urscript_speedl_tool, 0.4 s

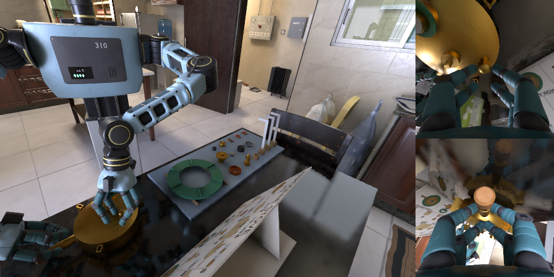R -350 484 281, 69 63 36, -66 34 67, 14, tips 19 -16 130, 19 15 130, -19 5 131, -19 -5 131. L -210 435 323, -3 95 -31, 100 0 -9, 23, tips 19 19 131, 19 -20 131, -19 -19 131, -19 20 131. Base. Camera 1302, 3 51 86, 100 -5 0

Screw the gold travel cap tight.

speedl(in_tool([0.000, 0.000, 0.000, 0.00, 0.00, 0.00]), a=5) # right
rq_move(255) # right
set_thumb([0.000, 0.000, 0.000]) # right
set_index([0.000, 0.000, 0.000]) # right
set_middle([0.000, 0.000, 0.000]) # right
set_ring([0.000, 0.000, 0.000]) # right
speedl(in_tool([0.002, 0.001, 0.001, -0.02, 0.02, -0.05]), a=5) # left
rq_move(220) # left
set_thumb([0.000, 0.001, 0.000]) # left
set_index([0.000, 0.008, 0.000]) # left
set_middle([0.000, 0.013, 0.000]) # left
set_ring([0.000, -0.008, 0.000]) # left
set_base([0.000, 0.000, 0.000])
